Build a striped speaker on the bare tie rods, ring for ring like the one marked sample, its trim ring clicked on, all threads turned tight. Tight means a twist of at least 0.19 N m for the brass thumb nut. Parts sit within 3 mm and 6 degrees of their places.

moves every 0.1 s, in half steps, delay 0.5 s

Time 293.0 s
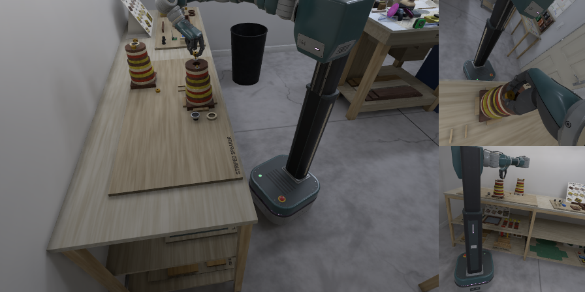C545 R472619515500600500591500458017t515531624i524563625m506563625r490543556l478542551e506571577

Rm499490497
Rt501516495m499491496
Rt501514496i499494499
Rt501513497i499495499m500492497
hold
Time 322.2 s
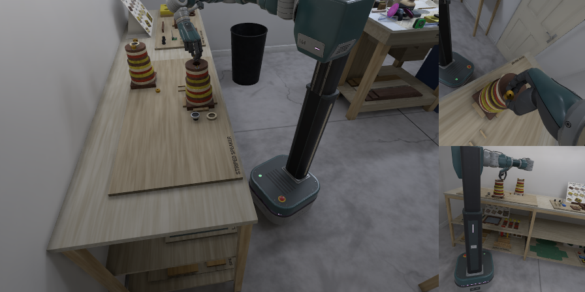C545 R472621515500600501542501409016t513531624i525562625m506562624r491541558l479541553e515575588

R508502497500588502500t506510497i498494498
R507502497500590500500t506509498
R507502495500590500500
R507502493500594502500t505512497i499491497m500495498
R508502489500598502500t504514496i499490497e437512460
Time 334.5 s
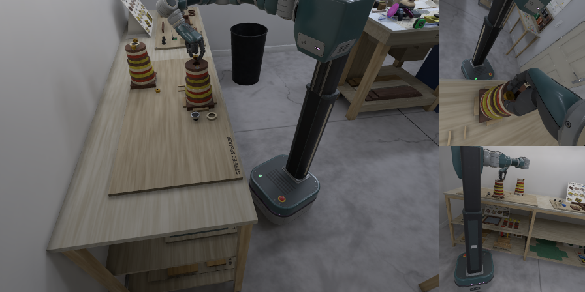C545 R472621514500600499594500465022t515528624i523565626m506566625r490541566l479539560e506573577

R504500499500512500500t503532486i498484494m499488494r500500497
R504498499500532500500t504534485i498483494m500487494r500500497l501501497
R504498499500558502500t504535484i498482493m500486494
R506498501500578502500r500500497
R504498501500588502500t506529488i497486495m499488495r500501497l500500498
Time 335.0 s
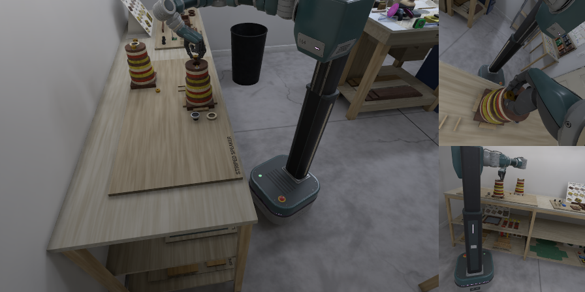C545 R472622515500600500600500494016t515531623i524562625m506561624r490541564l479539558e501574570

R504500501500592500500t507523492i497490497m499490496l500500498
R504498501500592500500r500501497l500500498
R504498501498592502500t508519494i497493498m499492497l500501498
R504498501498592502500t508520493i497491497m499491496r499501498
R502496498500592502500t508522492
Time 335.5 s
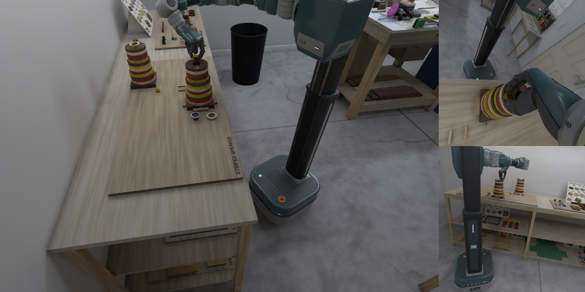C545 R472622515500600500587500451015t511531623i525560625m507562624r490541560l479540554e505574577

R503498496500592502500t508521493r499501499l500501499
R505502495500594502500t508523492i498489496m500490496e555502538
R507502497498592502500t508525490i498488495m500489495r500501500
R506500499498590502500t508526490
R504500499500588500500t509527490
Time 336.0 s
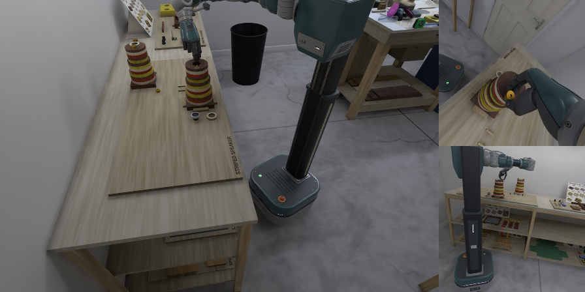C545 R472622515500600501522501403016t512531623i524562625m506563624r490542556l479541551e519574592

R504500499500588500500t510528489i498487496m499487495
R504500499500582502500t510529488i497486495m499486494
R504500499500568502500
R502500498500556500500t510527489m499487494
R502498500502550500500t511526490i498487495
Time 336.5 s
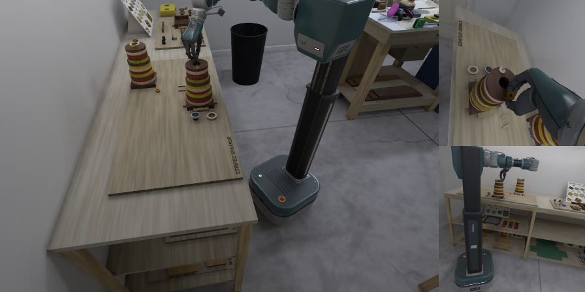C545 R473622515500600500444500417016t512531623i524561625m507563624r490543556l478542551e532574601

R502498498502548500500
R503500494502548500500t511525490m499488495e465498477
R505502495500546500500
R505502495500546500500t511524491i497488496m500489495
R505500497502546500500
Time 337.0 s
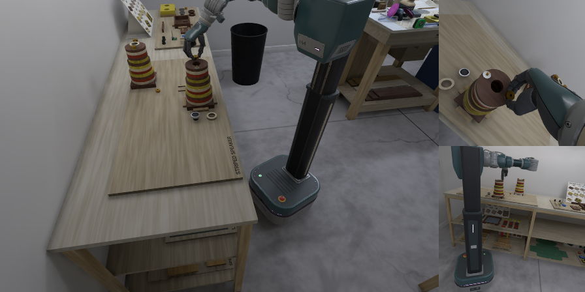C545 R473622515500600499406500466016t512532623i523562625m506563624r490543556l478542551e530574600

R504500499502546498500
R504500499502548498500
R504500499500548498500
R504500499500546500500
R504500499502546500500
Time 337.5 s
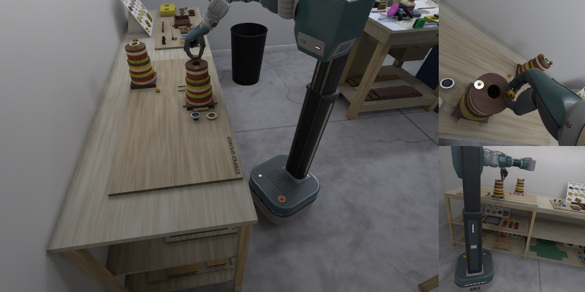C545 R473622515499600499400499507016t513531624i524562625m506563624r490543556l478542551e521575594

R504500499502538498500
R504500499502522498500
R504500499
Ri498487495m499487494
hold
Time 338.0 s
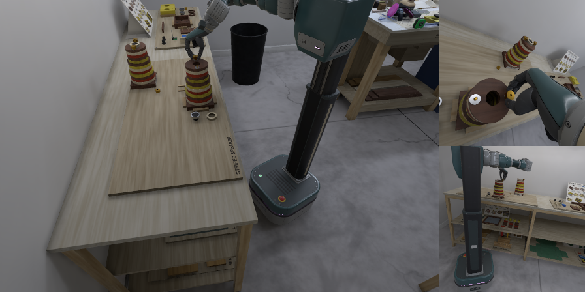C545 R473622515499600499411500546016t514532624i523562625m507563624r490543556l478542551e512577585

R506500501500508498500t502523491i498487495m499486494
R506500499500526498500t501524490
R504498499500540500500e476474470
R504498501502546500500
R506498503502538500500t498522491m499484493
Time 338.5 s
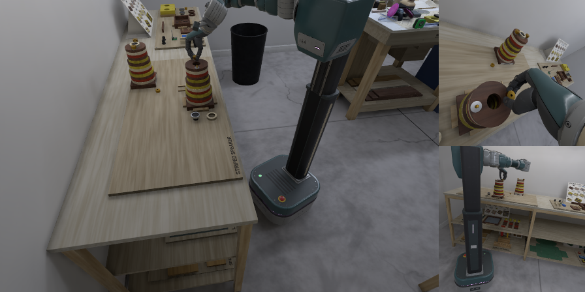C545 R473622514499600500418499558015t521533623i523561625m506564624r490543556l478542551e508578580

R508498503502522498500t495521491i499491497m500486495e492468487
Rt494510496m500490497e497480493
Rt494507498i500493498
Rt494503499i500494498m500494498
R505500497t493497502i500496499m500496499
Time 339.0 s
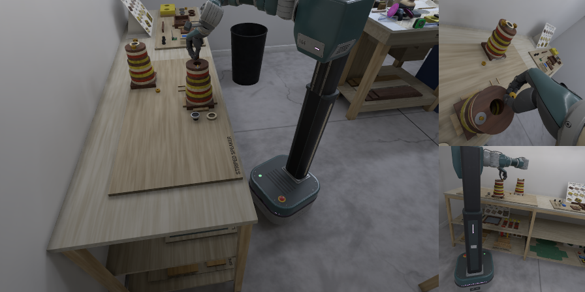C545 R472622514499600500437499578000t524543620i522554622m506562623r490543556l478542551e504574575

R501500494t492494503i499497499m500497500
R497500493t492492504i499498500m500499501
R495500493t493491504i500498500r500500501l500500501
R495500493t494491503r500499502l501499502
R497500495r500499503l501499503
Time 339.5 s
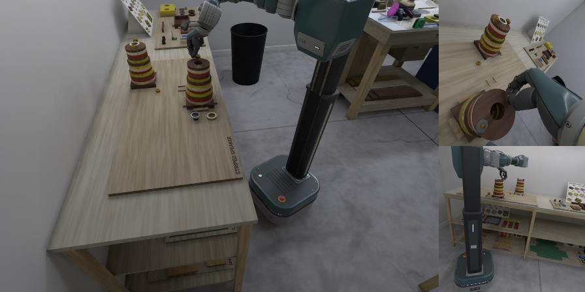C545 R472622515500600501442499582000t524549619i524557624m506558623r490543556l478542551e503570573

R497500495t496493502r500499504l501499503
R497500495m500499500l500499503
R495498495i500501500r500499503l500499503
R494498497t497497501r500499503
R492498497t498497501i500504501m500501500l501499502
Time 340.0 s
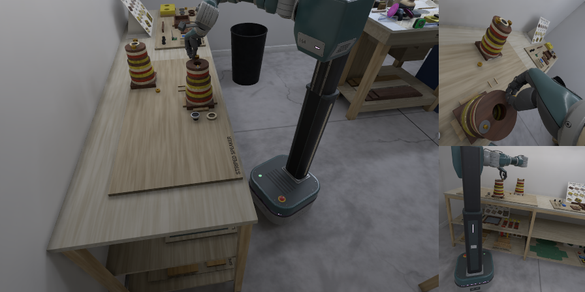C545 R470622514500600501442499582000t519543622i524556625m506559625r490542557l478541552e502570572

R490500497t499497501r500499503l501499503
R492494497t500497500i500504500m500502500r500500502
R498486498i500502500r500500502l500500502e502488502
R502476500t500496500i500504500m500503500r500500502e503482505
R504472501t500491500i500509500m500509500r500500501e504478503
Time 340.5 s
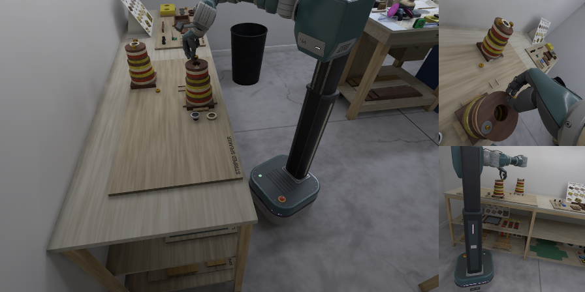C545 R468622513500600501442500581006t516537624i524557625m506559625r490541562l478540556e502570571

R504474501t500489500i500510500m500510500e504482503
R504482499m500508500e502488500
R504490499e502492502
hold
hold
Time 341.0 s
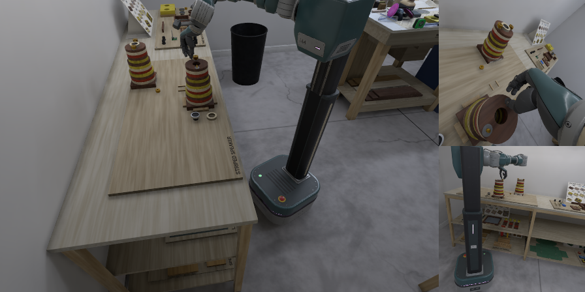C545 R466619513500600501442500581015t515532624i523562625m506562625r490540566l479539559e501568571

hold
hold
R510498501500478500500
R520498503500456500500
R525496506500446500500
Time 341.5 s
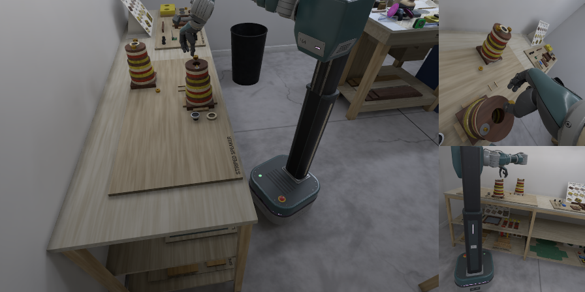C545 R466616513500600501442500581034t515522624i524571625m506571625r490540566l479539559e502564571

R525496506500446500500
R522498503500446500500
R520502503500448500500
R516512502500464500500
R512520502500482500500
R506528499
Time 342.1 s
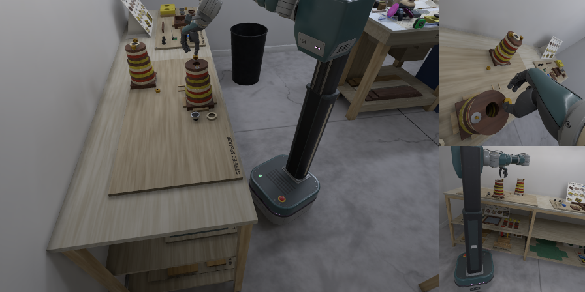C545 R470616514500600501420500560034t515522624i524571625m506571625r490540566l479539559e506566577

R504528499
R504518499
hold
hold
hold
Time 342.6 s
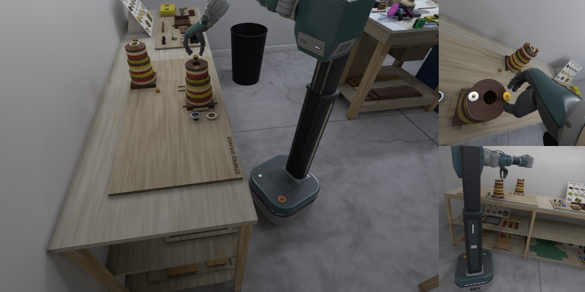C545 R473619515500600501405500532034t515522624i524571625m506571625r490540566l479539559e514569587

R502498498t500502500i500498500m500498500
Rt500506499m500497499
Rt500502500m500498500
Rt500506499i500497499m500497499r500500499
Rt500500501i500497500m500498500r500499500
Rt500503500i500496500m500496500r500500501
Rt500502501m500496501r500500501
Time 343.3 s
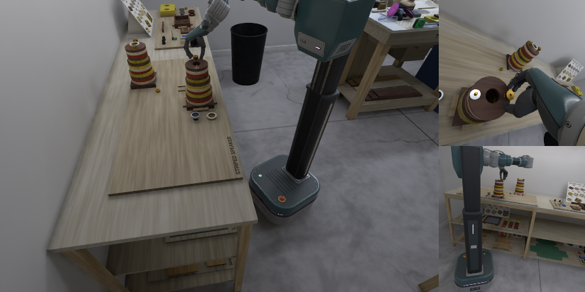C545 R473622515500600501405500532034t515522624i524571625m506571625r490540566l479539559e514570587

Rt500504500i500496500m500496500
Rt500504500i500496500m500495500
Rt500505499i500498500m500497499
Rt501515495i499494498m500493497r500500497l500500498
Rt502525491i498490496m499489495l501500497
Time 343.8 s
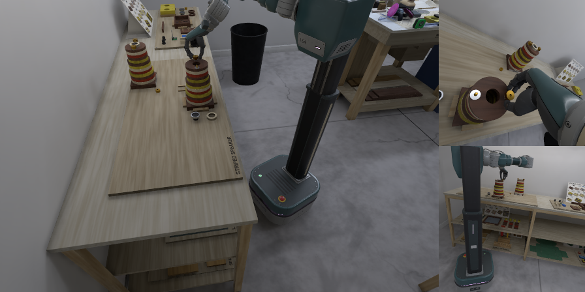C545 R473622515500600501405500532024t515527624i524566625m506566625r490540566l479539559e514570587

Rt503525491i498489496m499488495r500500497
Rt503525491i498488496m499487495r500500497l501501497
R502500500t503525490m500487494r500500497
Rr500500497l500500498
Rt502523491m500488495r500500497l500500498
hold
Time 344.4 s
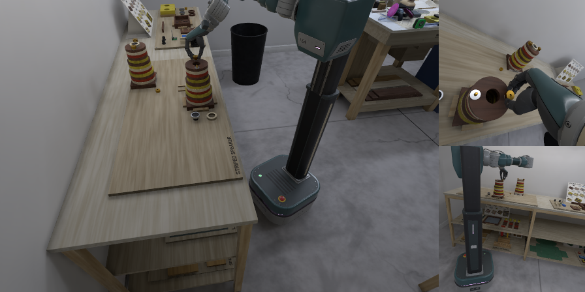C545 R473622515500600501405500532017t515532624i523563625m506563625r490540564l479539557e514570587

Rt502522492i499489497m499489496r500501497l500501498
R502500498500512500500t502521493i499490497l500501498
R502500498500526502500
R502500498500540502500r500501499l500501499e474486470
R504500499500550500500
R504500499500554500500t505523492i498490497m500488495r499501499l500501499
R504502499500554500500
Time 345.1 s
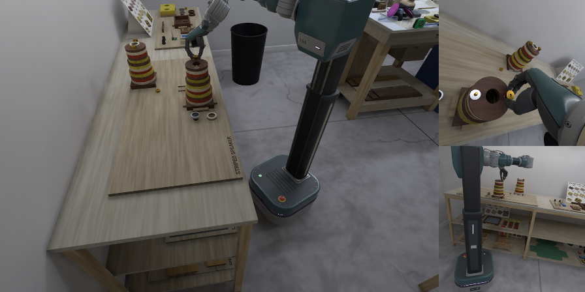C545 R473622515500600501405500532016t515532624i524563625m506563625r490541558l479540553e514570587

R504500499500546500500t509522492i498492497r499501499
R506500501500536500500t512521493m499486494
R506500501500520500500t514520494i498493498r500501499
hold
Rt513520493i498491497m499488495
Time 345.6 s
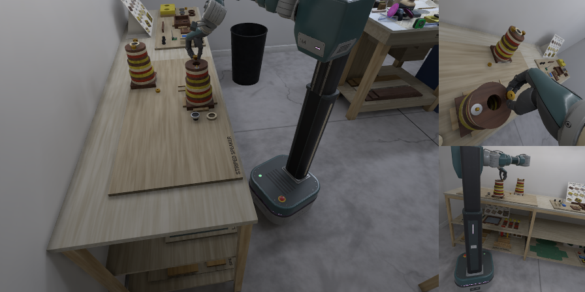C545 R473622514500600500426499567016t509532624i524561625m506564626r490542557l478542551e507567579

Rt512520493
hold
Rt512519494m500489496
Rt504510498i499495499m500495498
Rt496500500i500501500m500499500
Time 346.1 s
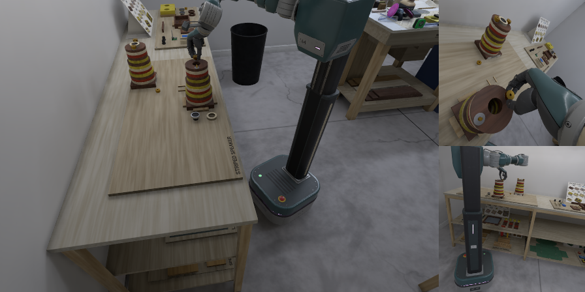C545 R473622515500600500441499581016t511532624i524563625m506563625r490543556l478542551e503567573

Rt496500500m500501500
Rt497499499i500502500m500501500
Rt498498499i500502500m500502499
Rt499498499i500503500m500502499
Rt501495500i500505500m500505500r500499504l500499503
Rt503496500i499504500r500499503
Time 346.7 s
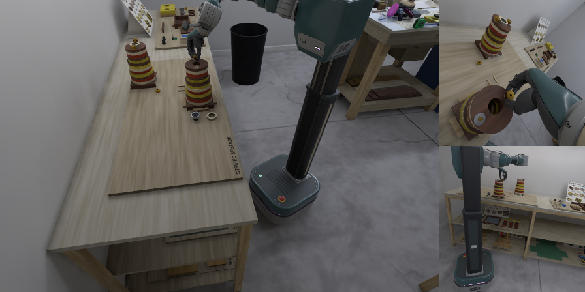C545 R473622514500600500441500581018t513530625i525563625m506564626r490543556l478542551e503567573

Rm500502500r500498507l501498506
Rt502499501r500499504l500499503
Rl500500503
Rr500500502l500500502
R502498498500490500500t501500500r500500502
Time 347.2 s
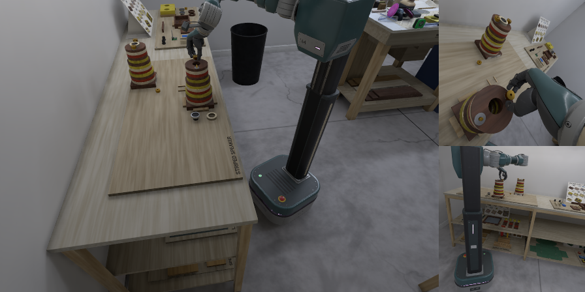C545 R473622514500600500441500581027t512527624i525568625m506568625r490542557l478541552e503567573

R502498498500474500500r500500502
R504496501500452500500r500500502l501500501
R504496503500434500500
R504496503500430500500t500505500i500496500m500496500l501499502
R504498501500440500500r500500501
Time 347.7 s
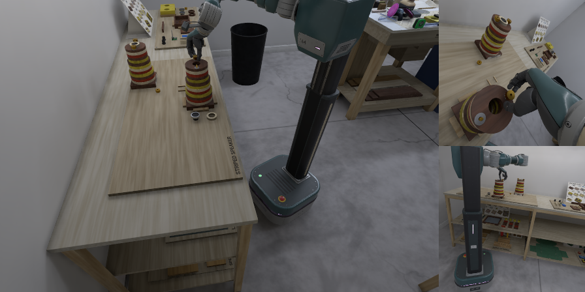C545 R473622514500600500441500581030t514525625i524569625m506569625r490541563l478540557e503567573

R504500499500460500500t500505500i500496500m500496500
Rt500505500i500495500m500496500
R502500498m500496500
Rt500501500i499500500m501500500
R502500498t502515495i499494498m500495497r500500498l500500498
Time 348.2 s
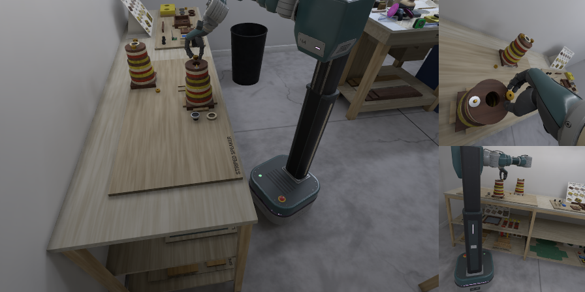C545 R473622515500600500410500543026t515527624i524568625m506568625r490541565l479539559e510569583

Rt503527489i498488496m500489495r500500497l500500497
R502500498500506500500t504531487i498485495m499486494l501500497
R502500498500518502500t504532486i498484494m499485494r500500497l501501497e490488486
R500500498500532502500m499484493r500500497
R500500498500546500500t505530487m500485494l500500498
R502500498500554500500t506529487i497487495r500500497l500500498
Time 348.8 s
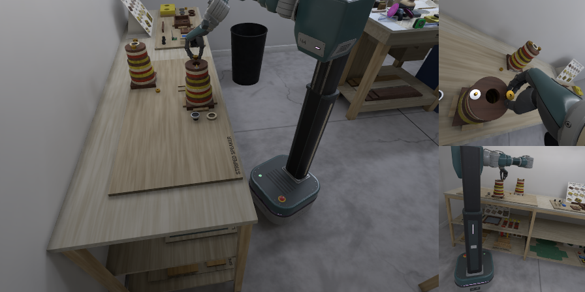C545 R473622515500600500405500532019t515530625i523564625m506564625r490540566l479539560e514570587

R502500498500556500500t508527488i497489496m499486494l500500498
R504500499500550500500t510525490i498491497m498487495r500501497l500501498
R504500501500542500500t512523492i498492498r500501497l500501498
R506498501500528500500t515522492l500501498
R504498501r500501498
